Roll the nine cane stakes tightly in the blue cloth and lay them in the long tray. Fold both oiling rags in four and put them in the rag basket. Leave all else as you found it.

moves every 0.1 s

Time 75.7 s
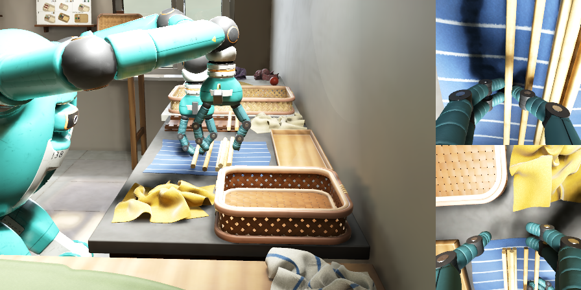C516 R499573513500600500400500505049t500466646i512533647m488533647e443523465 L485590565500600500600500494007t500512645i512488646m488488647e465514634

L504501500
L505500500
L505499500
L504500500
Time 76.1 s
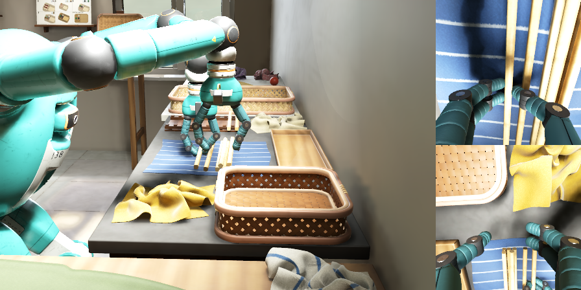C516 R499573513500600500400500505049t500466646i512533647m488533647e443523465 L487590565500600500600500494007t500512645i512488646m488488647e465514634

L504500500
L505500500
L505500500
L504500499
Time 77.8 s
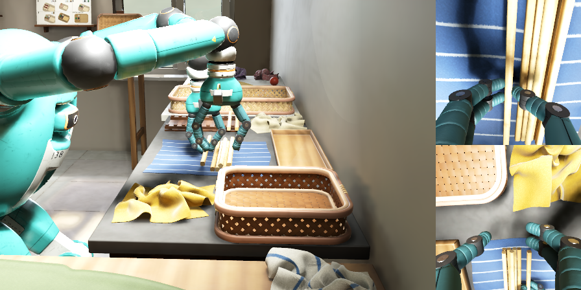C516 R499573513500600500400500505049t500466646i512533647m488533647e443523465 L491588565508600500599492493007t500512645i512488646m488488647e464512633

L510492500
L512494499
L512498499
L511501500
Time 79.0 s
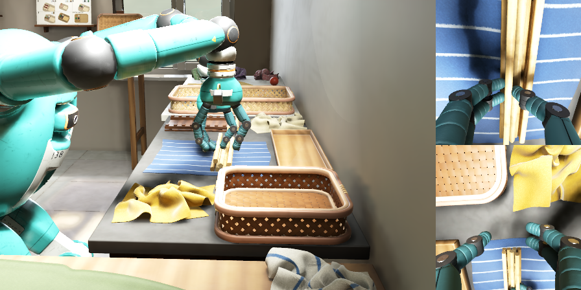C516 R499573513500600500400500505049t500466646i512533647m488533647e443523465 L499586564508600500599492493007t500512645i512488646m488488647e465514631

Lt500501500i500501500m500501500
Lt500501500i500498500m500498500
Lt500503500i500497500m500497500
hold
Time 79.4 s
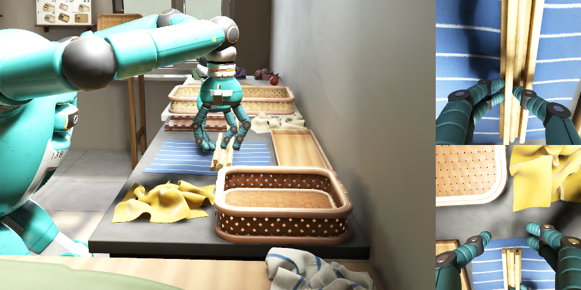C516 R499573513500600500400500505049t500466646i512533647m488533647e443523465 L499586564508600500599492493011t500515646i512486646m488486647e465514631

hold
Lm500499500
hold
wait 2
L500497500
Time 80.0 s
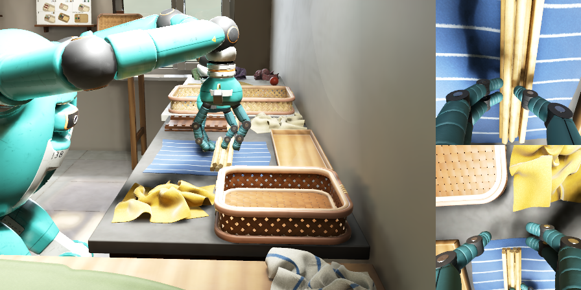C516 R499573513500600500400500505049t500466646i512533647m488533647e443523465 L499586564508600500599492493014t500516646i512485646m488485647e465514631

L500493501500499500500
L501490507
L502489515500499500500
L503492528t500501500
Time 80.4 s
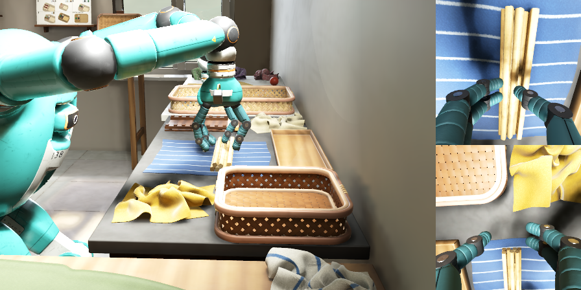C516 R499573512500600500400500505049t500466646i512533647m488533647e443523465 L499583568509600500599491494014t500516646i512485646m488485647e464512635

L504495539e494493534
L504498546e492494538
L504498548
L505498549
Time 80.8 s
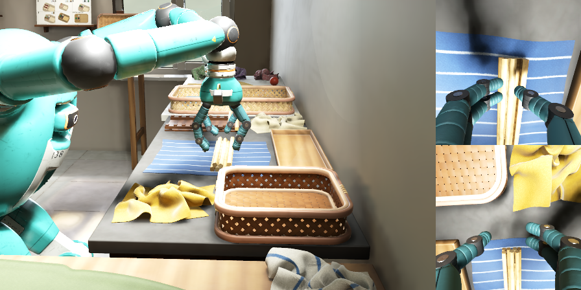C516 R499573513500600500400500505049t500466646i512533647m488533647e443523465 L501581586509600499599491494015t500517646i512485646m488485647e461510651

L505498550
L504499548
L504498549
L505498549e482499532
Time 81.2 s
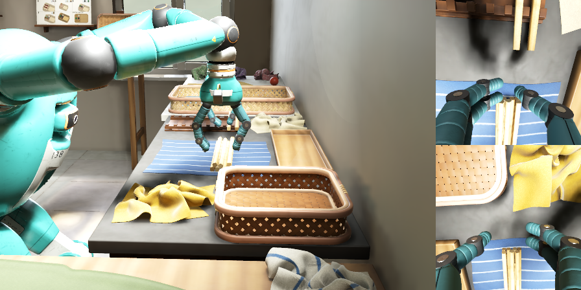C516 R499573513500600500400500505049t500466646i512533647m488533647e442523465 L503580608508600499599492494015t500517646i512485646m488485647e455511668

L505498547
L505498547
L505500547
L504502544
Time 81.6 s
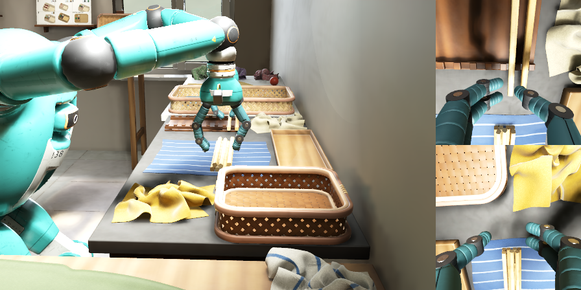C516 R499573513500600500400500505049t500466646i512533647m488533647e442523465 L506580629508600499599492494015t500517646i512485646m488485647e447512680

L503505539
L503508535
L503510531
L502509524
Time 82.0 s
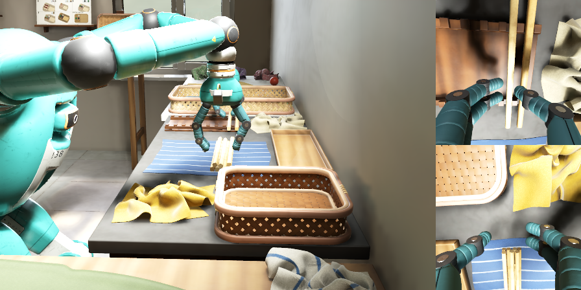C516 R499573513500600500400500505049t500466646i512533647m488533647e442523465 L507582643508600499599492494015t500517646i512485646m488485647e442515687

L501509515e496501504
L501507507
L500506502
L500507500
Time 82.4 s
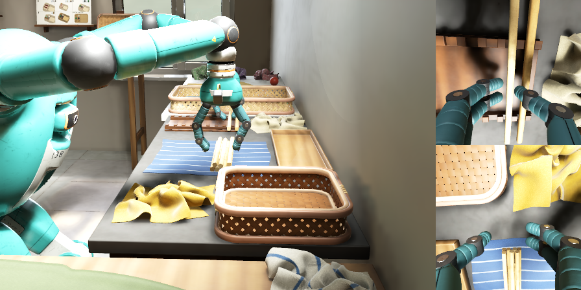C516 R499573513500600500400500505049t500466646i512533647m488533647e443523465 L507586649508600499599492494015t500517646i512485646m488485647e441515689

L500506500
L500504500
L500503500
hold
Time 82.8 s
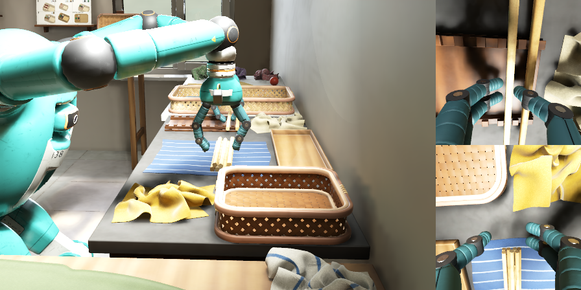C516 R499573513500600500400500505049t500466646i512533647m488533647e443523465 L507588649508600499599492494014t500516645i512485646m488485647e441516689

hold
hold
Lt500496500i500505500m500506499
hold
L500501500t500496500m500506500
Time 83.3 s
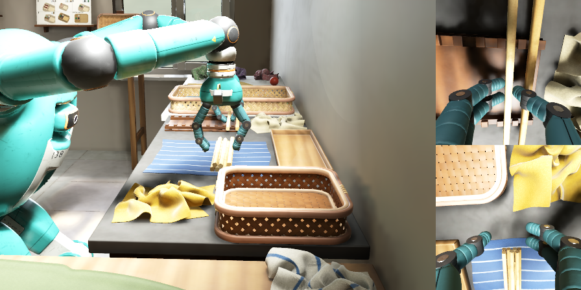C516 R499573513500600500400500505049t500466646i512533647m488533647e443523465 L507588649508600499599492494009t500514646i512488647m488488647e441516689

L500501500t500499500i500501500m500501500
Lt500496499i500503499m500503499
Lt500493497i500505498m500505497
Lt500491496i500506497m500507497
hold
Lt500491497i500507498
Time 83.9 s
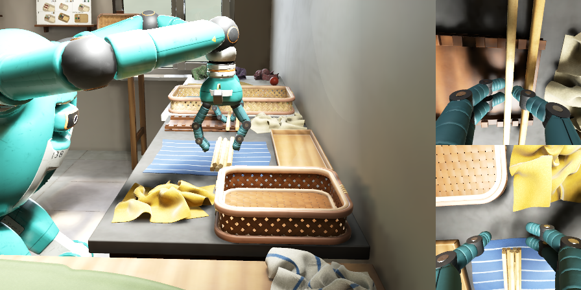C516 R499573513500600500400500505049t500466646i512533647m488533647e443523465 L507588649508600499599492494007t500513645i512488647m488489646e441516689

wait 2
L500499500
L500497500
L500494500
L500491499500500499500
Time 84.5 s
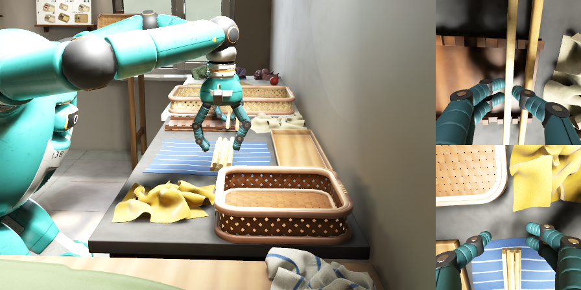C516 R499573513500600500400500505049t500466646i512533647m488533647e443523465 L507587649508600499599492494007t500513646i512488647m488488647e441516689

L500488495
L500485489
L500485478
L499487469
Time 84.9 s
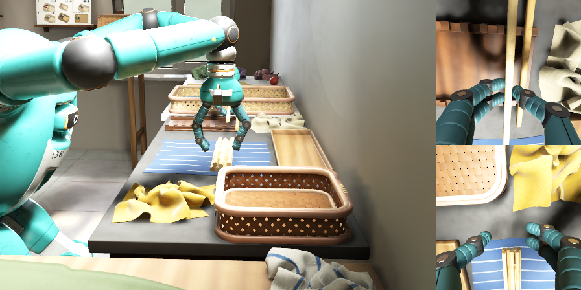C516 R499573513500600500400500505049t500466646i512533647m488533647e443523465 L507580642509600499599491494007t500513646i512488647m488488647e442514687

L499492461
L499497456e518494477
L499500452e519492473
L498500451
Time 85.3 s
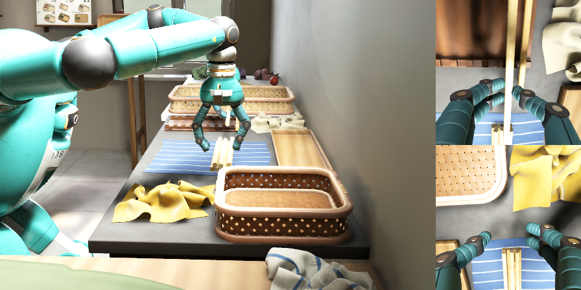C516 R499573513500600500400500505049t500466646i512533647m488533647e443523465 L506579623509600500599491494007t500513646i512488647m488488647e449511677

L498500452
L499500453
L499500452499501500500
L499500451
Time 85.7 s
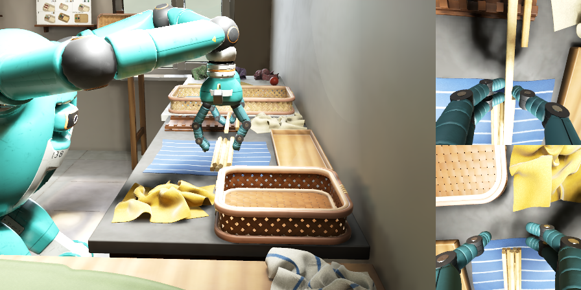C516 R499573513500600500400500505049t500466646i512533647m488533647e443523465 L506579602509600499599491493007t500513646i512488647m488488647e457510663

L499500453e514497462
L498500452500500500500
L498500453
L499500454
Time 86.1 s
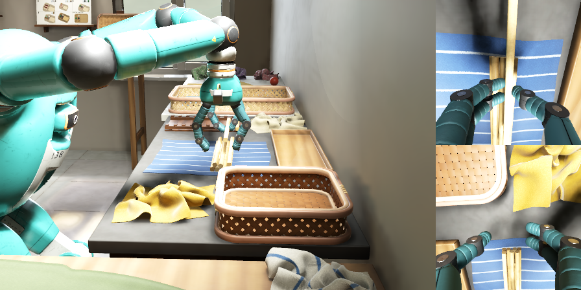C516 R499573513500600500400500505049t500466646i512533647m488533647e443523465 L505579581509600500599491493007t500513646i512488647m488488647e462510646

L499502458
L499505464
L499507474
L499508481
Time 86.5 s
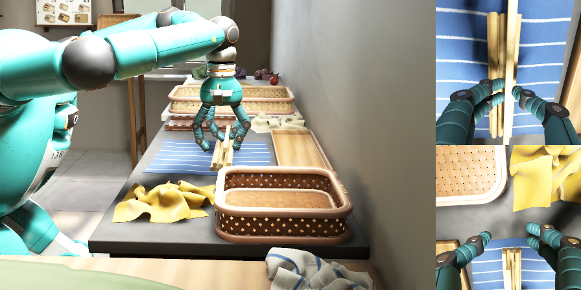C516 R499573513500600500400500505049t500466646i512533647m488533647e443523465 L504581566509600500599491493007t500513646i512488647m488488647e464512632

L500508488
L500507494
L500507498
L500506500
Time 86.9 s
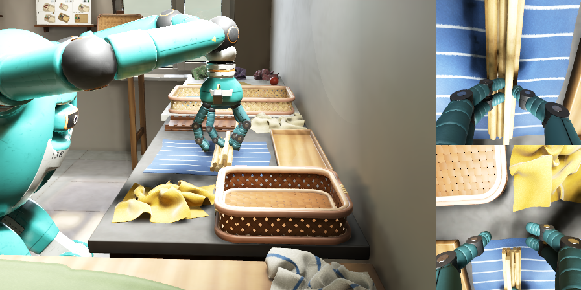C516 R499573513500600500400500505049t500466646i512533647m488533647e443523465 L504584564509600500599491493007t500513646i512488647m488488647e465514629

L500505500
L500503500
hold
hold
L500501501
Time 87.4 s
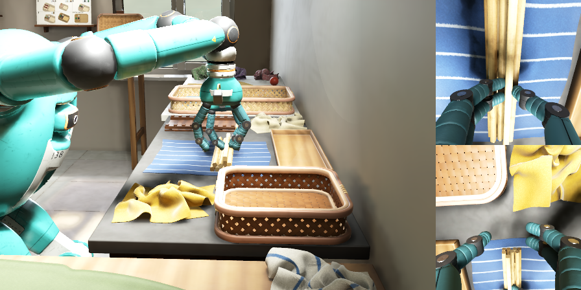C516 R499573513500600500400500505049t500466646i512533647m488533647e443523465 L504586564509600499599491493007t500513646i512488647m488488647e465515629

hold
L499501500
Lt500494497i500505497m500505498
Lt500498499i500502499m500502499
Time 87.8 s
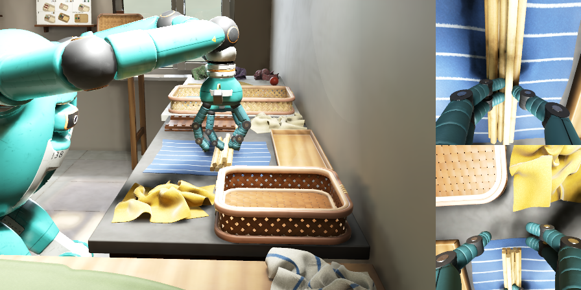C516 R499573513500600500400500505049t500466646i512533647m488533647e443523465 L504586564509600499599491493008t500513645i512488647m488488647e465515629

Lt500501500i500499500m500499500
Lt500502500i500498500m500498500
Lt500503500i500496500m500497500
Li500497500m500497500
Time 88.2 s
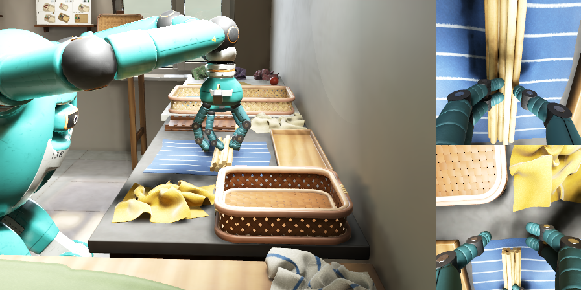C516 R499573513500600500400500505049t500466646i512533647m488533647e443523465 L504586564509600499599491493013t500516646i512485647m488486647e465515629

Lm500498500
hold
hold
hold
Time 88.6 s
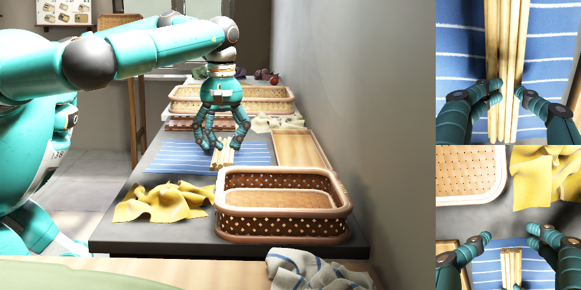C516 R499573513500600500400500505049t500466646i512533647m488533647e443523465 L504586564509600499599491493015t500517646i512484647m488484647e465515629

hold
L500497500
L500493501
L501490507
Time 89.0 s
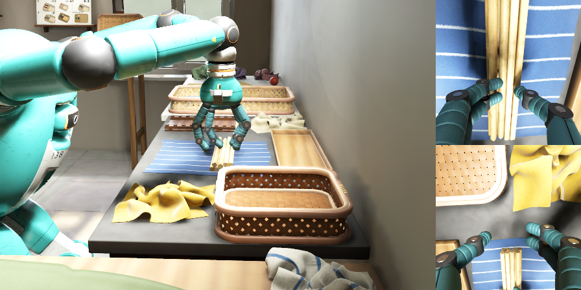C516 R499573513500600500400500505049t500466646i512533647m488533647e443523465 L504584564509600500599491493015t500517646i512484647m488484647e465514629

L502489515500499500500
L504492528
L504496540e496493532
L505498547
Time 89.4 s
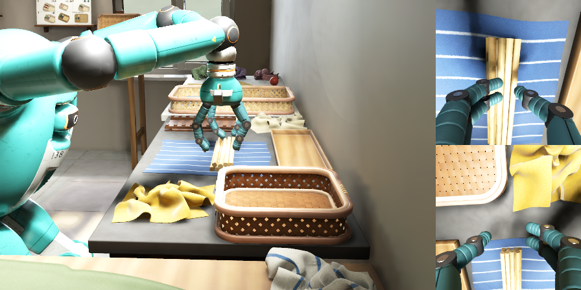C516 R499573513500600500400500505049t500466646i512533647m488533647e443523465 L506581578509600500599491494015t500517646i512484647m488484647e464512640

L505498548
L505499548
L506499549
L506498549
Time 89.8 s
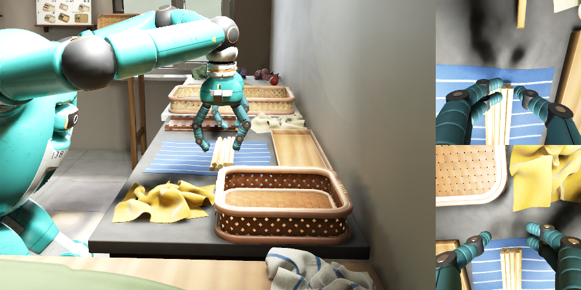C516 R499573513500600500400500505049t500466646i512533647m488533647e442523465 L508580600509600499599491494015t500517646i512484647m488484647e460511657

L505498548
L505499548e485499530
L505499549
L505498548
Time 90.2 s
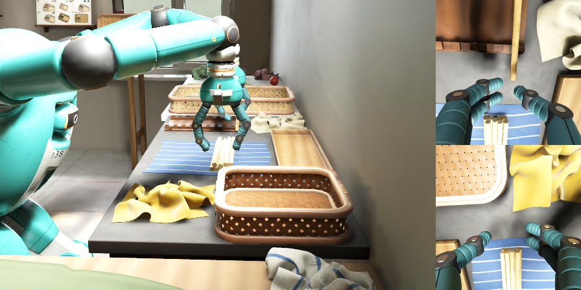C516 R499573513500600500400500505049t500466646i512533647m488533647e442523465 L511580621509600499599491494015t500517646i512484647m488484647e453512671

L505500547
L505502543
L504505540
L504508536
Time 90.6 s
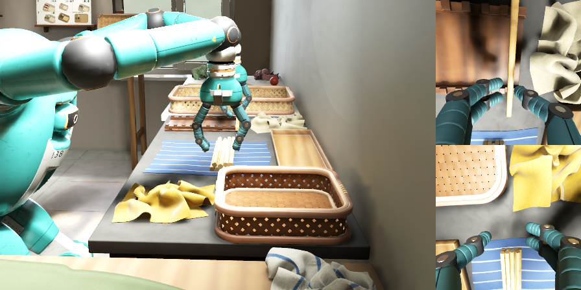C516 R499573513500600500400500505049t500466646i512533647m488533647e442523465 L513581639509600499599491494015t500517646i512484647m488484647e448514681

L503510532
L502510524e494501507
L502509515e497500503
L501507506e498501502
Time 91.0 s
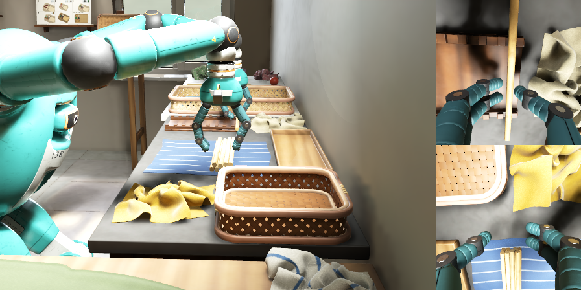C516 R499573513500600500400500505049t500466646i512533647m488533647e443523465 L514585648509600499599491494015t500517646i512484647m488484647e445515685

L500507502e499503502
L500506500
L500506500
L500504500
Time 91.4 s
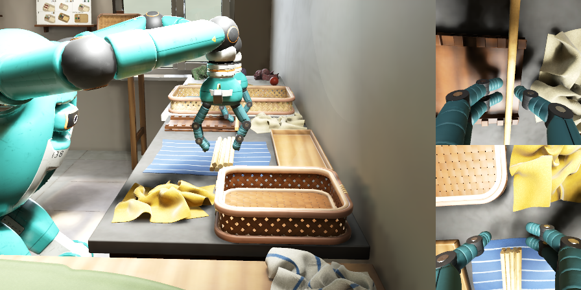C516 R499573513500600500400500505049t500466646i512533647m488533647e442523465 L514588649509600499599491494015t500517646i512484647m488484647e445517685

L500503500
hold
hold
hold
Lt500495500i500506500m500505500
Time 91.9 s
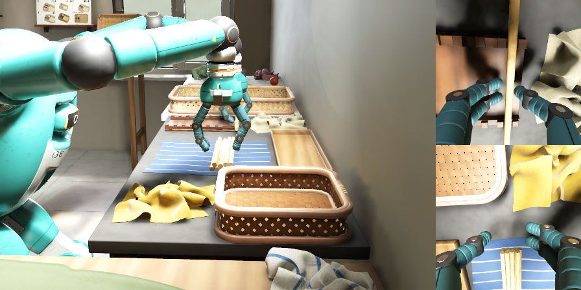C516 R499573513500600500400500505049t500466646i512533647m488533647e443523465 L514588649509600499599491494015t500517646i512484647m488484647e445517685

hold
Lt500495500m500505500
Lt500500499i500501500
Lt500496498i500504498m500503498
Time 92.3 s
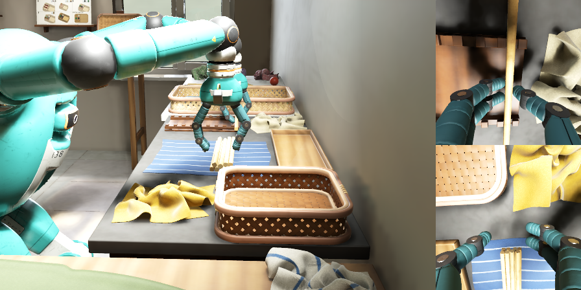C516 R499573513500600500400500505049t500466646i512533647m488533647e443523465 L514588649509600499599491494009t500515646i512488647m488488647e445517685

Lt500492496i500506497m500505497
Lt500489496i500507497m500506497
hold
Lt500491497m500506498
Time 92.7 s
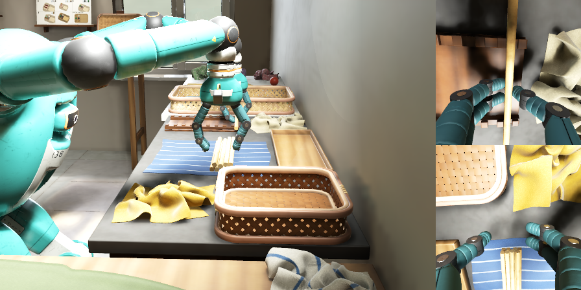C516 R499573513500600500400500505049t500466646i512533647m488533647e443523465 L514588649509600499599491494007t500513645i512488647m488488646e445517685

Li500507497
hold
hold
L500498500
L500496500
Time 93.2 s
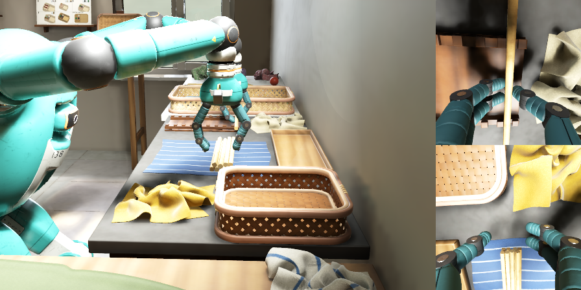C516 R499573513500600500400500505049t500466646i512533647m488533647e443523465 L514588649509600499599491494007t500513645i512488647m488488646e445517685

L500494500
L500492499
L500488495
L499485489
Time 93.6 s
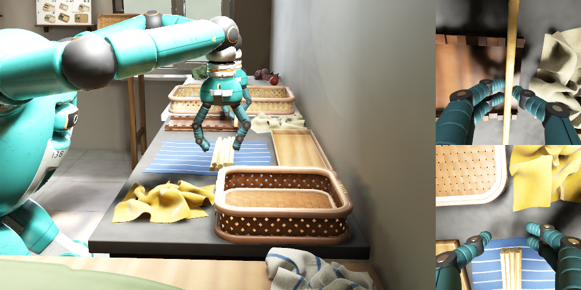C516 R499573513500600500400500505049t500466646i512533647m488533647e443523465 L514584648509600499599491494007t500513645i512488647m488488646e445516685

L498485479
L497488469
L496493461
L496497455
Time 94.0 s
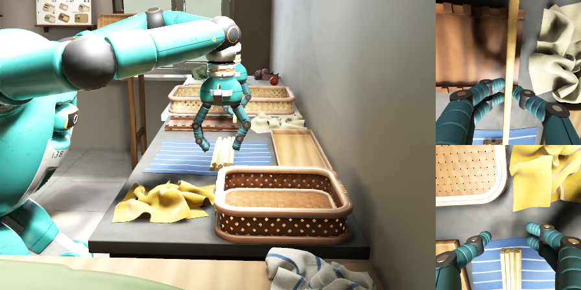C516 R499573513500600500400500505049t500466646i512533647m488533647e443523465 L512579635509600499599491494007t500513645i512488647m488488646e448513680

L495499452e515495477
L495500453e515493474
L495500453
L495500452500501500500
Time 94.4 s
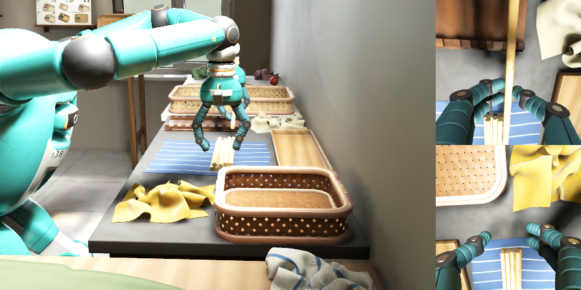C516 R499573513500600500400500505049t500466646i512533647m488533647e443523465 L510579614509600500599491494007t500513645i512488647m488488646e455511668

L495501453
L495500452
L495500452
L495500452e511499463
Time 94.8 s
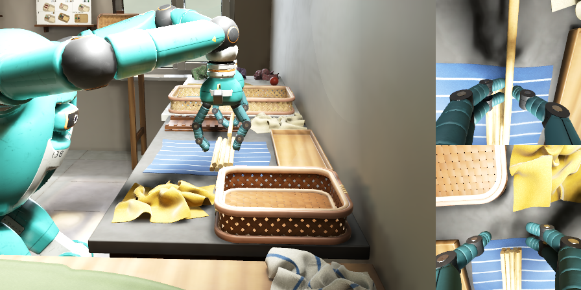C516 R499573513500600500400500505049t500466646i512533647m488533647e443523465 L508579594509600500599491493007t500513645i512488647m488488646e461511654

L496500452e508497462
L496500454499501500500
L496502459
L496505465
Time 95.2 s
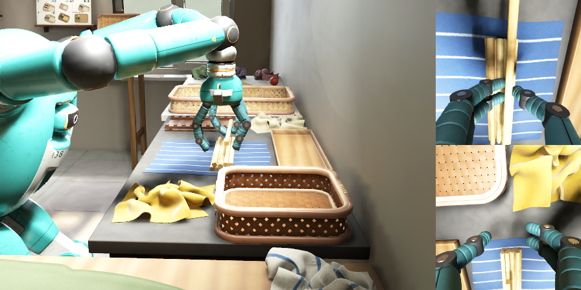C516 R499573513500600500400500505049t500466646i512533647m488533647e443523465 L506579574509600499599491492007t500513645i512488647m488488646e464511638

L497507473
L498508481
L499508489
L500507494
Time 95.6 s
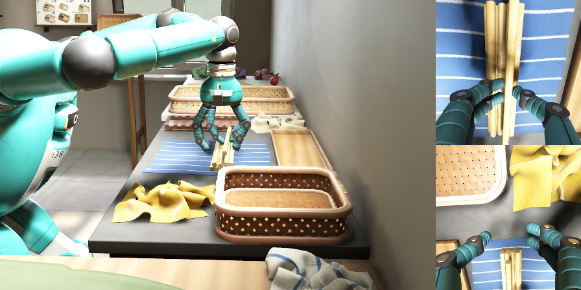C516 R499573513500600500400500505049t500466646i512533647m488533647e443523465 L505583564509600499599491492007t500513645i512488647m488488646e465514630

L500506498
L500506500
L500505500
L500503500
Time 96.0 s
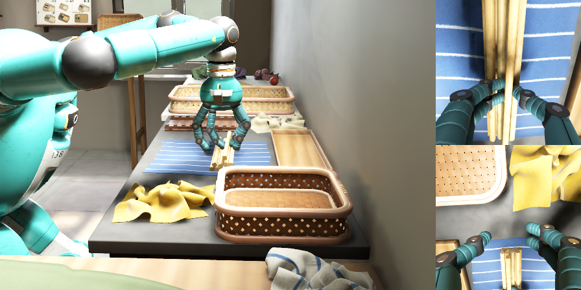C516 R499573513500600500400500505049t500466646i512533647m488533647e443523465 L505585564509600499599491492007t500513645i512488647m488488646e465515629

L500502500
hold
hold
hold
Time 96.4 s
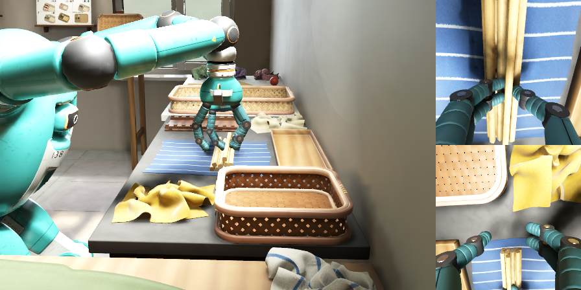C516 R499573513500600500400500505049t500466646i512533647m488533647e443523465 L505586564509600499599491492007t500513645i512488647m488488646e465515629

Lt500496499i500504499m500504499
Lt500499500i500501500m500501500
Lt500501500i500498500m500498500
Lt500503500i500497500m500497500
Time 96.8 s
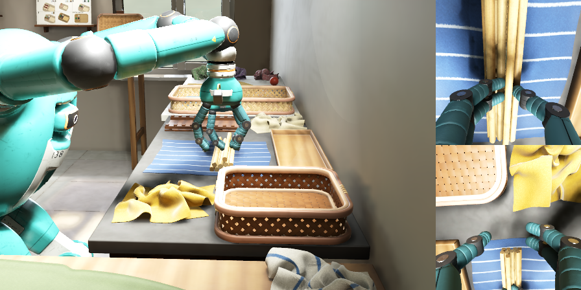C516 R499573513500600500400500505049t500466646i512533647m488533647e443523465 L505586564509600499599491492009t500514646i512487647m488487647e465515629

hold
hold
Li500499500
hold
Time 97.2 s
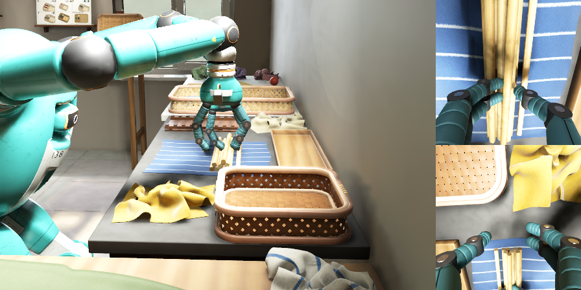C516 R499573513500600500400500505049t500466646i512533647m488533647e443523465 L505586564509600499599491492014t500516646i512485647m488485647e465515629

hold
hold
hold
L500497500
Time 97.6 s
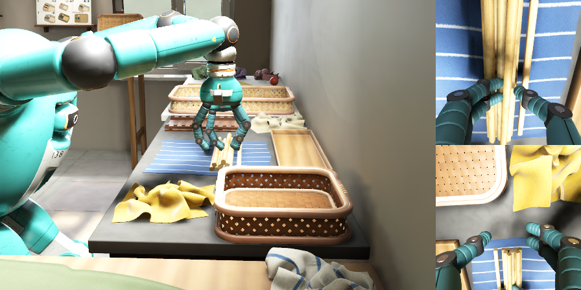C516 R499573513500600500400500505049t500466646i512533647m488533647e443523465 L505586564509600499599491492014t500516646i512485647m488485647e465515629

Ri500499500m500499500 L500494500500499500500
R502501502 L502492502
R504501505i500499500m500499500 L503491503500499501500t500502500i500498500m500498500
R508503510t500504500i500497500m500497500 L506492506500499502500
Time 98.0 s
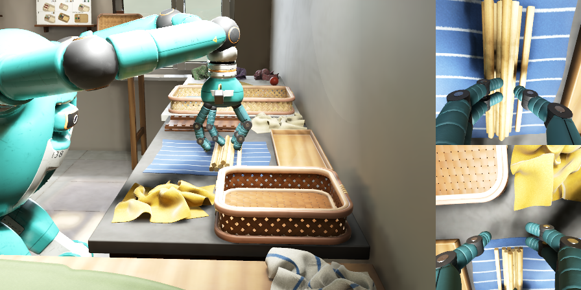C516 R500573513500600500400500505049t500466646i512532647m488532647e443523466 L505583564509600499599491493014t500516646i512485647m488485647e465514629

R512504515t500503500i500497500m500497500 L509495510t500503500i500497500m500497500
R515506518t500506499i500496499m500496499 L511498512500500502500
R516506520t500513497i500490498m500490498 L512499513500500503500t500502500i500498500m500497500
R516506520500500501500t500502500i500498500m500498500 L512500514501500503500
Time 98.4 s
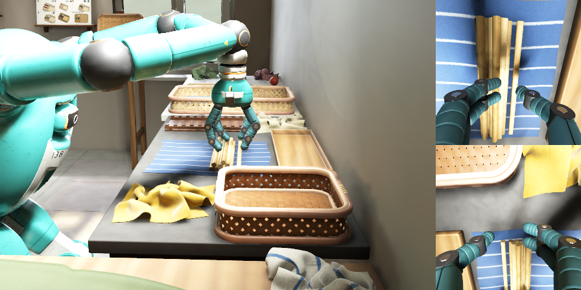C516 R505575520500600500400500505041t500471645i512529646m488529646e449525474 L509581569505600499600495494020t500519646i512482647m488482647e465515631

R516506521t500508498i500494499m500494499 L512500514501500503500t500502500i500498500m500498500
R516506521t500498501i500500501m500500501 L512500513500500503500
R516506520t500504500i500497500m500497500 L513500513500500502500t500503500i500497500m500498500
R516506519t500499502i500499501m500499501 L512500513500500502500
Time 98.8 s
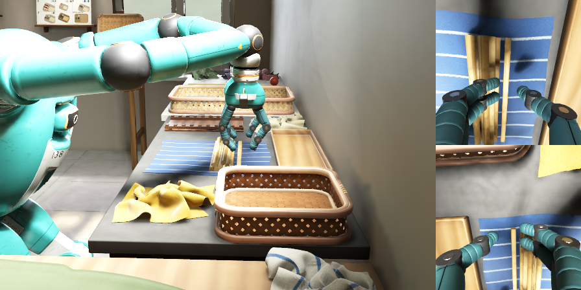C516 R514578530498600500400498505030t500477644i512524646m488524646e455527485 L515581575501600500600499494025t500522646i512480647m488480647e466517631

R514506519500500500500t500503500i500498500m500498500 L511501512500500502500
R512508517t500509497i500493498m500493498 L511504510
R509509514t500502500i500499500m500499500 L511507508
R507510512t500497501 L511508507
